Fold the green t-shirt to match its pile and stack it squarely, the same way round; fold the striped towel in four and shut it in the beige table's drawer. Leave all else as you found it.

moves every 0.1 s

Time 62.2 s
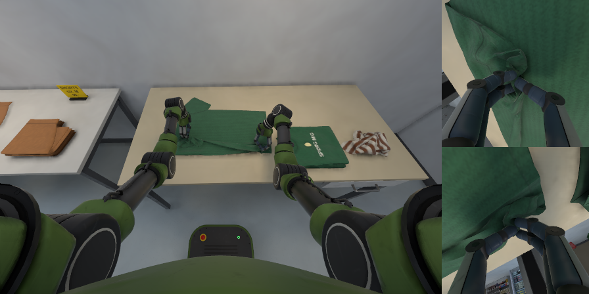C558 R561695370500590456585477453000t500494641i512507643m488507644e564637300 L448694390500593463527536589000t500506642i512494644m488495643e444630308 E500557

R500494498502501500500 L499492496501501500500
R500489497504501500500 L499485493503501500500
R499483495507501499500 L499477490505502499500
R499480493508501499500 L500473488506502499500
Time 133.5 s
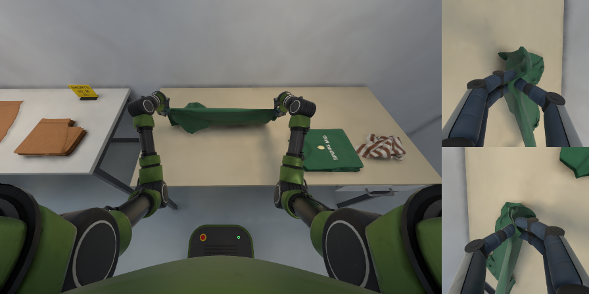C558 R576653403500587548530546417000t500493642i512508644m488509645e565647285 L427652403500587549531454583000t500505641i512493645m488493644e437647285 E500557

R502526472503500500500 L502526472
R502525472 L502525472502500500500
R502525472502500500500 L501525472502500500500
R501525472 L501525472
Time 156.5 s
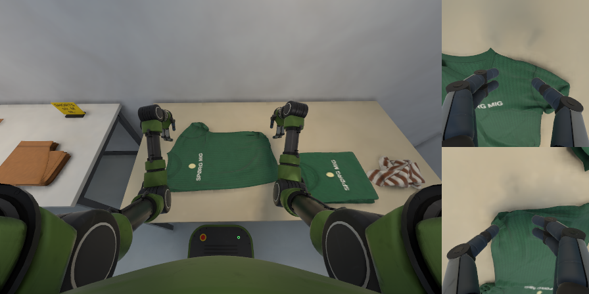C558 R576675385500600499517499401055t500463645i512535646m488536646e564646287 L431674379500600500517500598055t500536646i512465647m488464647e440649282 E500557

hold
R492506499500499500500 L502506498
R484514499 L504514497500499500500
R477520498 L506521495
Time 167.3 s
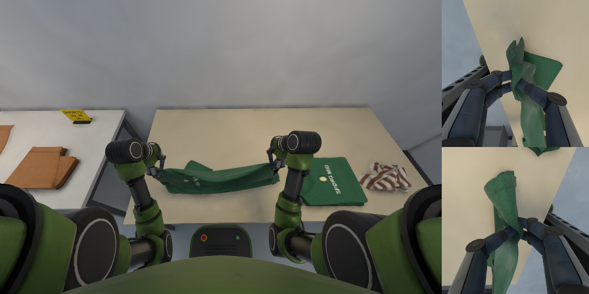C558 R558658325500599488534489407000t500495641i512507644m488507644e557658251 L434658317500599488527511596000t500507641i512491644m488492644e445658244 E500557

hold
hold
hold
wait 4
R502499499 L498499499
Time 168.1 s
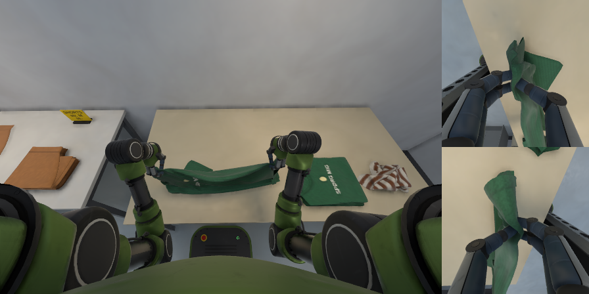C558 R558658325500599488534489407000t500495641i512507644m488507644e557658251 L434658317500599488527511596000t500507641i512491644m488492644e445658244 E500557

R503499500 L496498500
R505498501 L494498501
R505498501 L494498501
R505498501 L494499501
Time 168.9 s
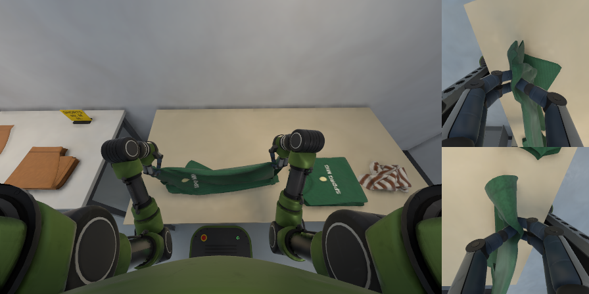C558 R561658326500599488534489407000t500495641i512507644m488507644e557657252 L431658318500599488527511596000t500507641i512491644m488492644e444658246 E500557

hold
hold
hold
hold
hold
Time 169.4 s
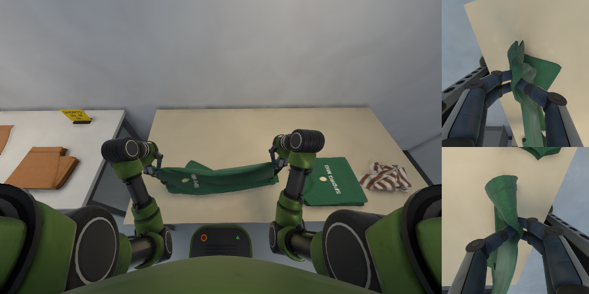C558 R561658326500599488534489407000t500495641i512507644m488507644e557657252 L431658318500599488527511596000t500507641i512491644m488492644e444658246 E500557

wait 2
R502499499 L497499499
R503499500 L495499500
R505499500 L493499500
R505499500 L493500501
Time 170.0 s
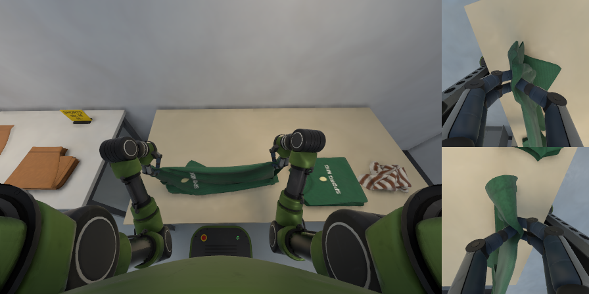C558 R562658327500599488534489407000t500495641i512507644m488507644e558657253 L430657318500599488527511596000t500507641i512491644m488492644e444658247 E500557

R505499500 L493500501
R505499500 L493499501
L495499500
hold
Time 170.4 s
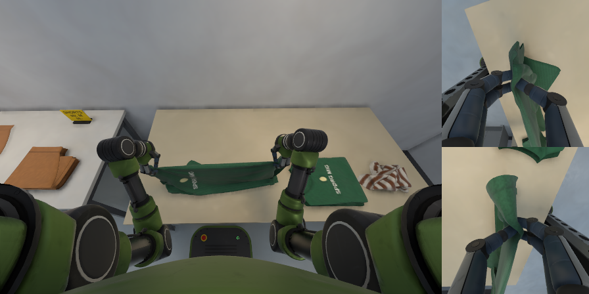C558 R563658327500599488534489407000t500495641i512507644m488507644e558657253 L428658319500599488527511596000t500507641i512491644m488492644e444658248 E500557

hold
hold
hold
hold
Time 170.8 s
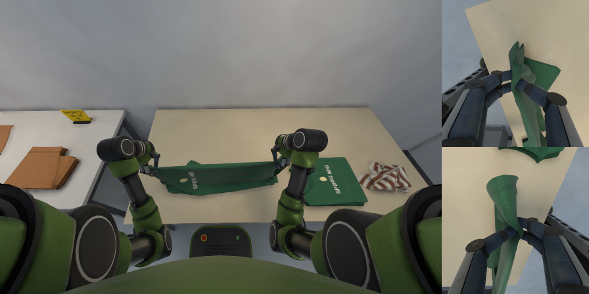C558 R563658327500599488534489407000t500495641i512507644m488507644e558657253 L427658319500599488527511596000t500507641i512491644m488492644e444658248 E500557

hold
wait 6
R500504503499499500500 L500503502499500500500
R500508506 L500507506498500500500
R500512509498499500500 L500512509497500500500
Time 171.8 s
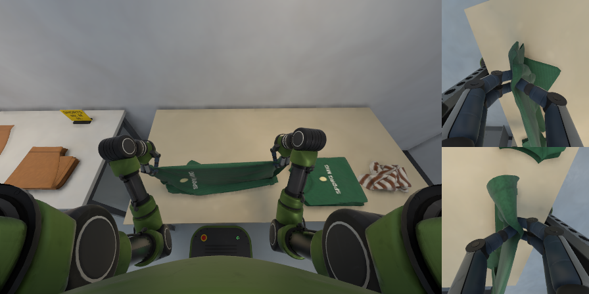C558 R563659328500599487534488407000t500495641i512507644m488507644e558657254 L427659320500599487527513595000t500507641i512491644m488492644e443658248 E500557

R501514511497500500500 L500514511
R501515512497500500500 L500516512497500500500
R500517513497500500500 L500517514497500500500
R500518514497500500500 L500518515497500500500
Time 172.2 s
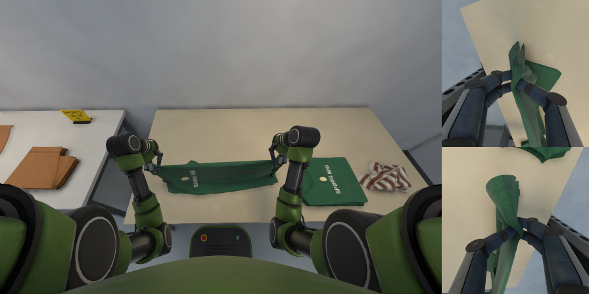C558 R563665332500599483534484407000t500495641i512507644m488507644e558657256 L428665324500599483527516595000t500507641i512491644m488492644e443658250 E500557

R500520516496500500500 L500519516497500500500
R500521517496500500500 L500521517496500500500
R500523517495500500500 L500523517495500500500
R500523518495500500500 L500524519494500500500
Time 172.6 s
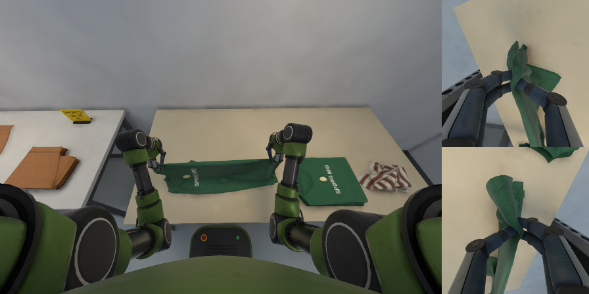C558 R563672338500598478534479408000t500495641i512507644m488507644e559656259 L428672330500598478527521594000t500507641i512491644m488492644e442657253 E500557

R501524519494500500500 L500524520494500500500
R501525520493500500500 L500525521493500500500
R501525521492500500500 L500525521493500500500
R500525521492500500500 L500525521492500500500
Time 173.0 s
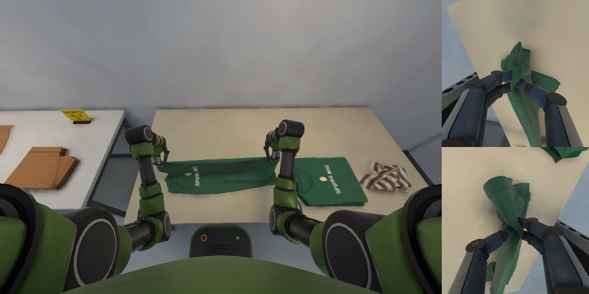C558 R564681345500595469534471411000t500495641i512507644m488507644e559655266 L428680337501595469527529592000t500507641i512491644m488492644e441656260 E500557

R500525522492500500500 L500525522492500500500
R500524523492500500500 L500524523492500500500
R500524523492500500500 L500524524492500500500
R500523523493500500500 L500523524493500500500
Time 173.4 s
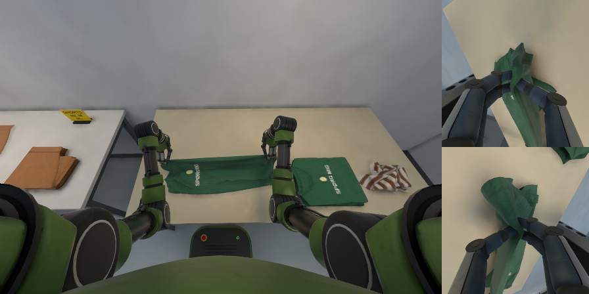C558 R563689352500591460534462414000t500495641i512507644m488507644e560652275 L428689345501592460527538588000t500507641i512491644m488492644e440654268 E500557

R500523523494500500500 L500522524494500500500
R500521523495500500500 L500521524495500500500
R500520524496500500500 L500520524496500500500
R501519523497500500500 L500520524497500501500
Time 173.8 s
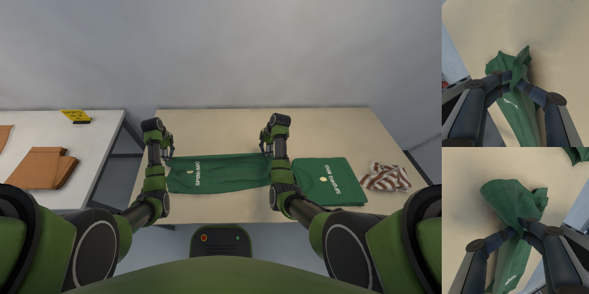C558 R563696360500589454534456417000t500495641i512507644m488507644e560648284 L428696353501589454527544585000t500507641i512491644m488491644e438650278 E500557

R501519523 L500519523498500501500
R501517522 L500518522
R500516521 L500516521
R500514519 L500514520
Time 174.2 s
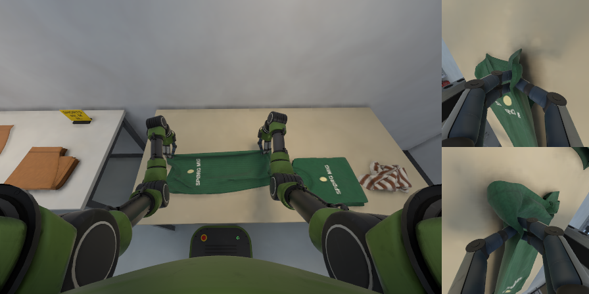C558 R563702368500588452534455417000t500495641i512507644m488507644e561643292 L428702360500588452527546585000t500507641i512490644m488491644e438646286 E500557

R500513518 L500513519502500500500
R500511517502500500500 L500511517
R500510515503500500500 L500510516503500500500
R500509514 L500509514
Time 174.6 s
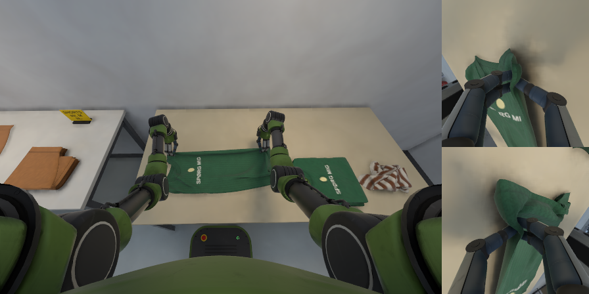C558 R563707373500589454534456417000t500495641i512507644m488507644e561639298 L428706366500589454527545585000t500507641i512490644m488491644e437643291 E500557

R500508512503500500500 L500508513503500500500
R500507511503500500500 L500507512503500500500
R500506510503500500500 L500506511503500500500
R501505509503500500500 L500505509503500500500
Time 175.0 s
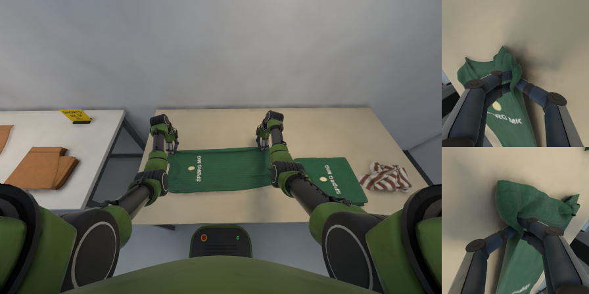C558 R563709378500590456534459416000t500495641i512507644m488507644e562636302 L427709371500590456527542586000t500507641i512490644m488491644e437641295 E500557

R501504508 L500504507
L500502505
R500500502
R500500500501500500500
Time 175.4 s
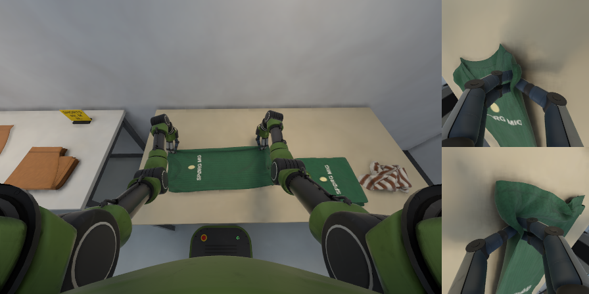C558 R563710379500590457534460415000t500495641i512507644m488507644e562634304 L427710373500590457527541587000t500507641i512490644m488491644e436640296 E500557

hold
hold
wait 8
R499501500 L502502500
R497503501 L503504502
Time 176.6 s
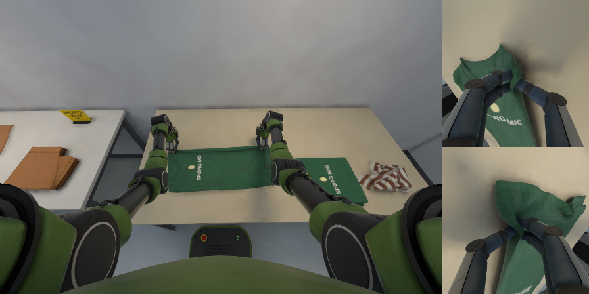C558 R563711380500591458534460415000t500495641i512507644m488507644e562634304 L428710373500590457527541587000t500507641i512490644m488491644e436640296 E500557

R496505503 L504506503
R496506503 L504506504
R497504503t500513493i500488494m500488494 L503504503t500487494i500512495m500511495
R498502503t500499501i500500499m500500499 L502502503t500502501i500499500m500499500
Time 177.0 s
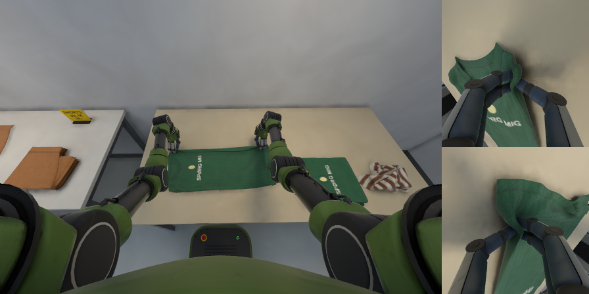C558 R562713381500591458534460415000t500495641i512507644m488507644e561632306 L429712374500590457527541587000t500507641i512490644m488491644e437638298 E500557

Rt500487504i500511502m500511502 L501500502t500512504i500492502m500491502
R500499501t500487504i500510502m500510502 L500499502t500514504i500490502m500490502
R500499501t500481503i500515502m500515502 L500499502t500517504i500488502m500487502
R501498502t500492501i500506501m500506501 L500499502t500508502i500494501m500493501
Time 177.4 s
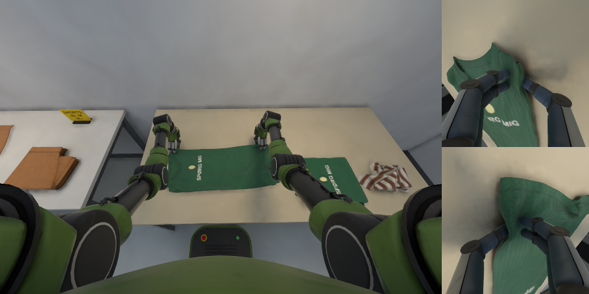C558 R562713382500591458534460415019t500481645i512517646m488518646e561631307 L429713375500590457527541587021t500520645i512482646m488482646e437637299 E500557

R500499502t500492500i500508500m500508500 L500499501t500506501i500493501m500493501
R500499502i500504500m500504500 L500499501t500505500
R500500501t500491500i500506500m500506500 L500499502t500508500i500494500m500494500
R500498501t500491501 L500498502t500509500
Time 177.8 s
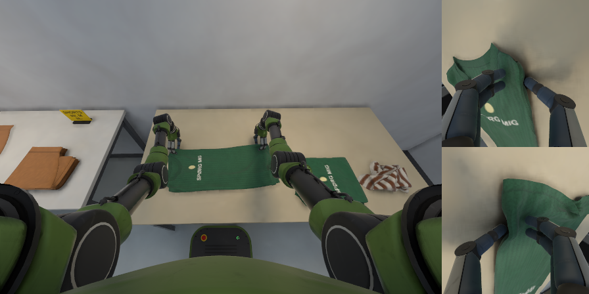C558 R562713383500591458534460415032t500476645i512525647m488525646e561629309 L429712376500590457527541587032t500525645i512475647m488475647e437636301 E500557

R500493501t500491501 L500493502
R500486501t500492501 L500486502t500507501
R500480501t500494501 L500480502
R500476501t500501500 L500476501t500499500
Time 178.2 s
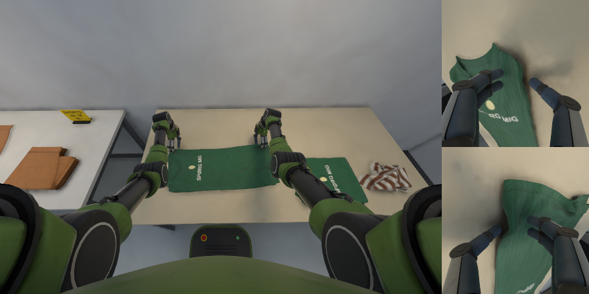C558 R562709384500591458534460415043t500467645i512527647m488527646e561630308 L429709377500590457527541587043t500533646i512472647m488472646e437636301 E500557

R500476500t500504500 L500476500t500496500
R501476500501499500500t500501500i500504500m500504500 L500476500501501500500t500499500i500496500m500497500
R506476501506496501500 L498476501506504499500t500501500
R511475501512493502500t500497500i500505500m500505500 L495476500512507498500t500503500i500496500m500496500
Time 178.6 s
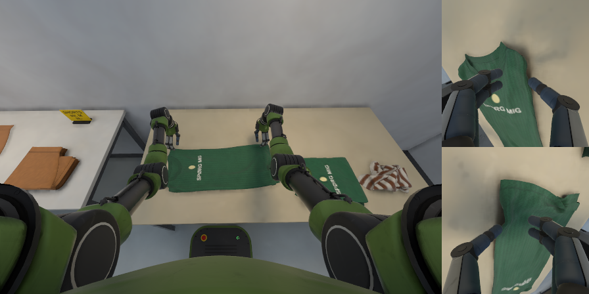C558 R562702385500591460536462415044t500469646i512530647m488530646e561632306 L429701378500591459528539587044t500531646i512470647m488470646e437637299 E500557

R516475500516491502500t500496500i500505500m500505500 L493476500517509497500t500504500i500496500m500495500
R517474499518489502500t500496500 L492476498519510498500
R518475499518489502500t500494500i500505500m500505500 L492475499519511498500t500506500i500494500m500494500
R518475500518489502500t500496500 L492476499519511498500t500504500i500496500m500496500
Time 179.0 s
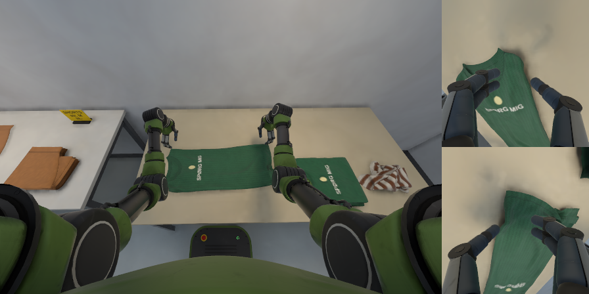C558 R568694386502598478546480414053t500464646i512535647m488535646e563640297 L426694379499598479539520590052t500535646i512466647m488466646e436644290 E500557

R517476501518489502500t500494500i500506500m500506500 L492476500518511497500t500507500i500493500m500493500
R517477501518489502500i500505500m500505500 L492478500517510497500
R512483500513492502500 L494484499513507498500
hold
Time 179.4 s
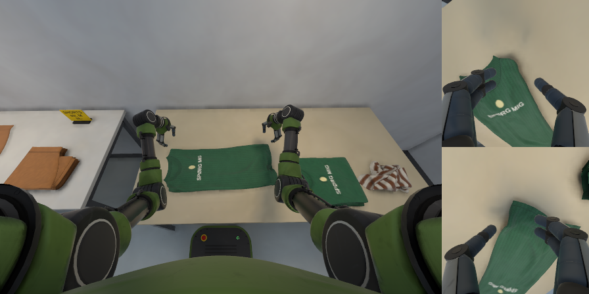C558 R573686387501600498557498418064t500459646i512540647m488540646e566644289 L424687379500600498549502587065t500542646i512460647m488460646e435648282 E500557

hold
hold
hold
hold
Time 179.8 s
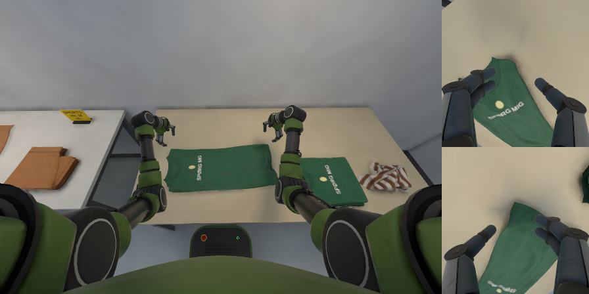C558 R574686387500600500558500418065t500458646i512541647m488541646e566645289 L423686379500600501550499586066t500542646i512459647m488459646e435648281 E500557

R489501497500496500500t500498500i500502500m500502500 L512501490500504500500t500501500i500498500m500499500
R479504495500492500500 L525503482500508500500
R470506493500488500500 L535506475500512500500
R468506492500487500500 L538506473500513500500t500501500m500499500
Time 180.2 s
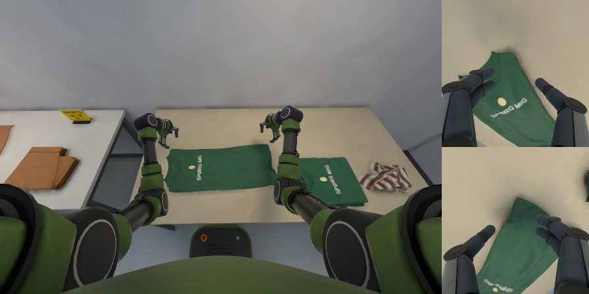C558 R568687386500600500563500422068t500457646i512542647m488542646e564645288 L430687375500600501556499583067t500543646i512458647m488459646e438650278 E500557

R468506493500486500500 L538507472499514500500
R468507493500486500500 L539507472499513500500
R468507493500486500500 L538507473500513500500
R468507493500487500500 L538507473500513500500
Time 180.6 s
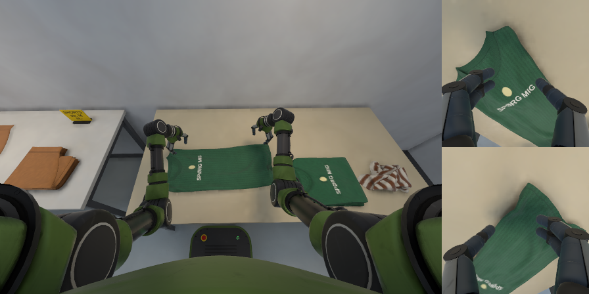C558 R558689384501600500575500434068t500457646i512542647m488542646e561646287 L442690367500600500568500573068t500543646i512458647m488458646e442653270 E500557

R468507493500487501500 L538506473500513499500
R467506493500487501500 L538506472500514499500
R467506493500487501500 L539506472500514499500
R467506493500487500500 L539507472500514500500
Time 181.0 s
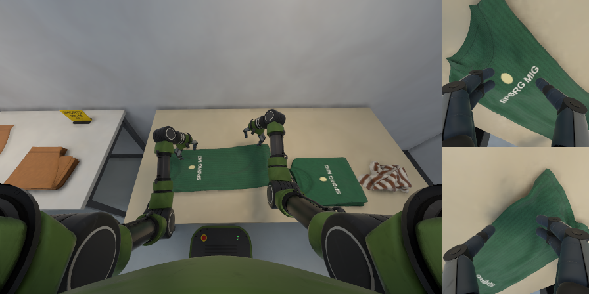C558 R547692382500600500584500445068t500457646i512542647m488542646e558647287 L455692358500600501579499561068t500543646i512458647m488458646e445656262 E500557

R468506493500487500500 L538507472499513500500
R468507493500486500500 L538507473499513500500
R468507493500487500500 L538507473499513500500
R468507494500487500500 L538506473500513499500
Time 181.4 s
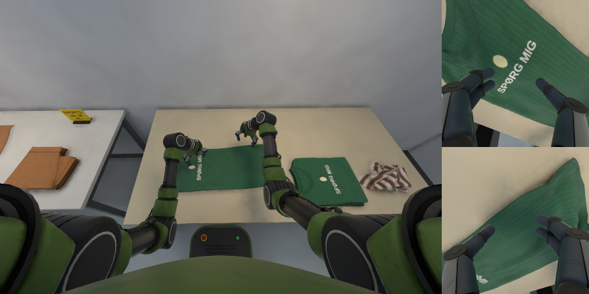C558 R536694380500600500591499459068t500457646i512542647m488542646e555647287 L468694349500600500587500549068t500543646i512458647m488458646e447657256 E500557

R468506493500487501500 L538506472500513499500
R468506493500486501500 L538506472500513499500
R467506493500486501500 L538507472500513500500
R468506493500487500500 L538507473500513500500
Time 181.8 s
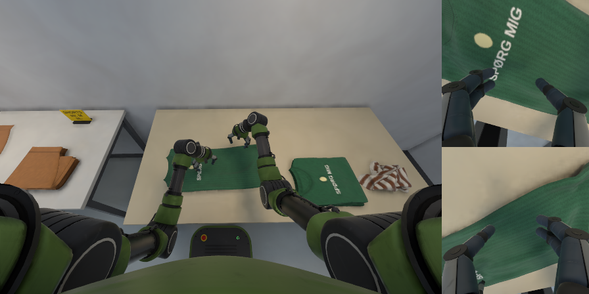C558 R526697378500600500596500474068t500457646i512542647m488542646e551646288 L481696340500600500594500535068t500543646i512458647m488458646e447657251 E500557

R468506493500487500500 L538507473500514500500
R468506493500487500500 L538506473500514499500
R468506493500487500500 L538506473500514499500
R467506493500487500500 L538507472499513499500
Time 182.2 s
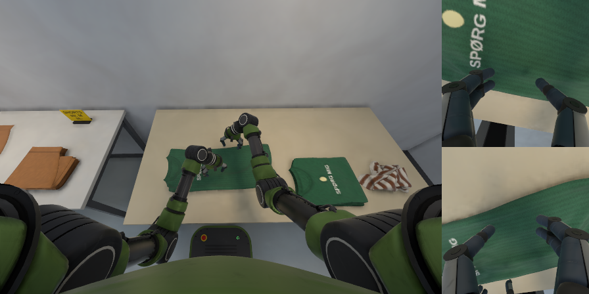C558 R515699376500600500599500488068t500457646i512542647m488542646e547645289 L493699332500600500598500520068t500543646i512458647m488458646e448658248 E500557

R468507493500487501500 L538507472499513500500
R469507493500487501500 L537507474499512500500
R478510495500491501500 L526510481500509500500
R488512497 L514513489
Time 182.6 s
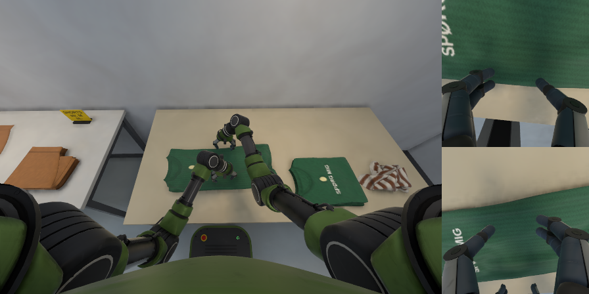C558 R505702374500600500600500503068t500457646i512542647m488542646e544643291 L505702324499600500600501506068t500543646i512458647m488458646e448658247 E500557

R496515498500498500500 L504516496
R500516499 L501515498
R500511499 L500511499
hold
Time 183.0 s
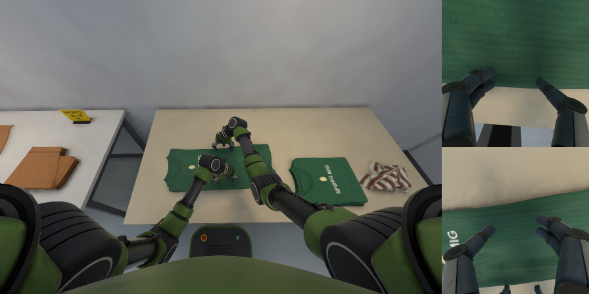C558 R504707374500600499600500505068t500457646i512542647m488542646e543643292 L506707323499600500600501505068t500543646i512458647m488458646e448658246 E500557

R500501499
hold
hold
R500505499 L500505499
R500510499 L500511499
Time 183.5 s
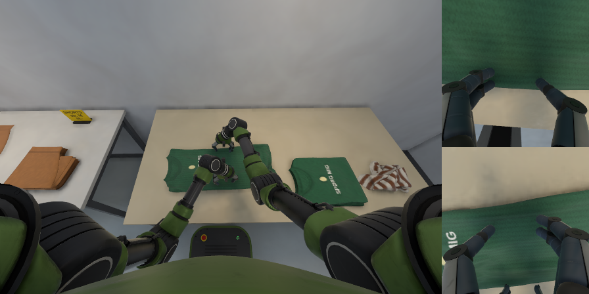C558 R504708374500600499600500504068t500457646i512542647m488542646e543643292 L506707323500600500600500505068t500543646i512458647m488458646e448658246 E500557

R500515499 L500516499
R500515499 L500515500
R500511499 L500511499
hold
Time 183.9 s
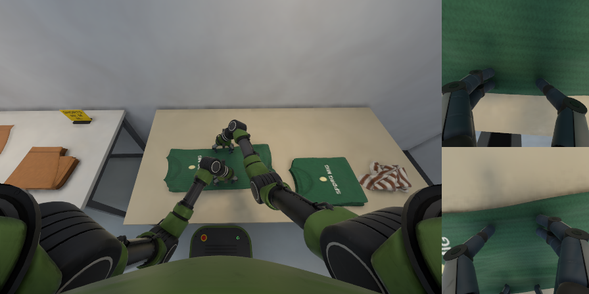C558 R504713374500600499600500504068t500457646i512542647m488542646e543642292 L506712323500600500600500505068t500543646i512458647m488458646e448658246 E500557

hold
hold
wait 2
R500500499 L500500499
R500501499 L500501499
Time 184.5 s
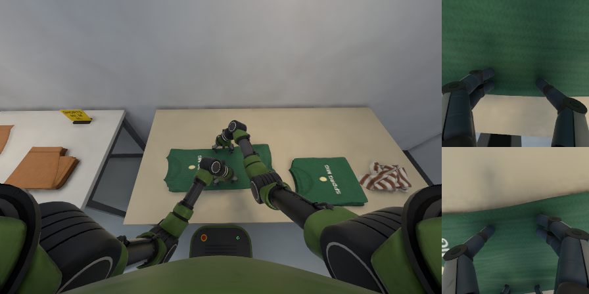C558 R504713374500600499600500504068t500457646i512542647m488542646e543642292 L506713323500600500600500505068t500543646i512458647m488458646e448658246 E500557

R500502499 L500503499
R500503499 L500503499
R500503499 L500503499
R500504499 L500503500
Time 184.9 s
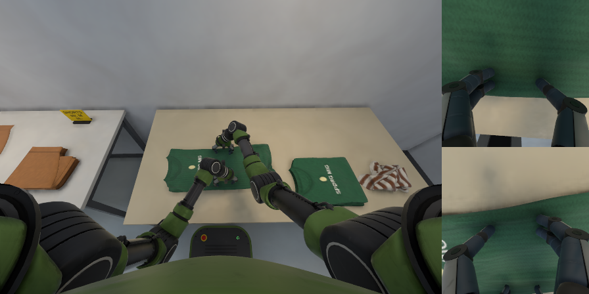C558 R504714374500600500600500504068t500457646i512542647m488542646e543642293 L506714323500600500600500505068t500543646i512458647m488458646e448658246 E500557

R500504499t500504500i500497500m500496500 Lt500496500i500503500m500503500
Rt500513498i500490499m500490499 L500502499t500487498i500510499m500510499
Rt500522496i500483498m500483498 Lt500478496i500517498m500517498
Rt500521496i500482498m500483498 Lt500479496i500517498m500517498
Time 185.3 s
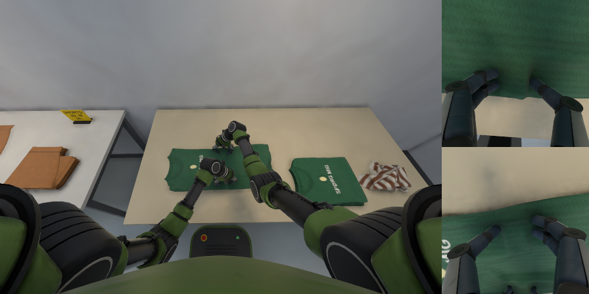C558 R504714375500600500600500504044t500471643i512532645m488532645e543642294 L506714323500600500600500505043t500528643i512468645m488469645e448658246 E500557

Rt500513498 L500502500t500488498
Rt500505500i500493500m500493500 L500502499t500496500i500507500m500507500
Rt500500502m500496501 Lt500500502m500504501
Rt500499502i500498501m500498501 Lt500501502i500502501m500502501
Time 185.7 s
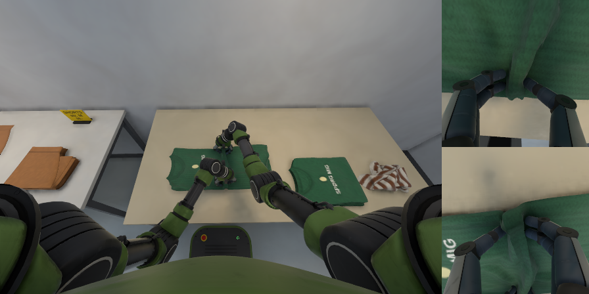C558 R504715375500600500600500504028t500478643i512524645m488523645e543642293 L506714323499600500600501505028t500522643i512477645m488477645e448658246 E500557

Rt500498501i500499501m500499501 L500502499t500502502
R500503498t500498501
Rt500497501i500501501m500501501 Lt500502501i500499501m500499501
Rt500492501i500506501m500506501 Lt500507501i500494501m500494501
Rt500487501i500511501m500511501 L500502499t500513501i500488501m500488501
R500503498500500500500t500486501i500513501m500513501 Lt500514501i500487501m500487501
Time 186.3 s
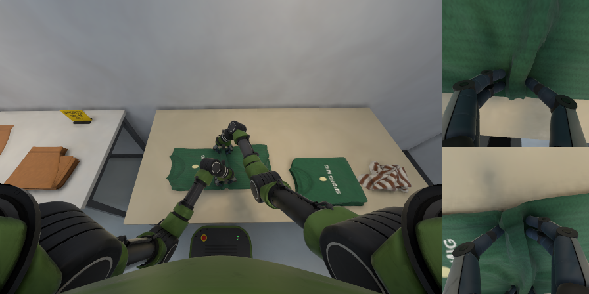C558 R504714375500600500600500504037t500472644i512527646m488526646e543642294 L506714323500600500600500505036t500527645i512474646m488474646e448658247 E500557

R501503498t500488501i500513501m500513501 Lt500513501i500487501m500487501
Rt500490501i500511501m500511501 Lt500510500i500489501m500489501
Rt500493501i500509501m500509501 Lt500508500i500491501m500491501
Rm500507501 L499502499m500493501
